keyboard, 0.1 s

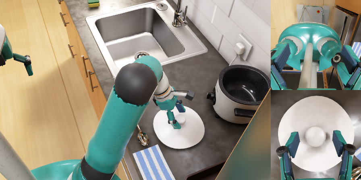R 160 843 555, 47 87 -17, -33 0 -94, 66. L -347 562 501, 0 100 0, 93 0 38, 96. Camera 906, 0 77 63, 100 0 0

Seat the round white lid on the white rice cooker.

R> d1 f1
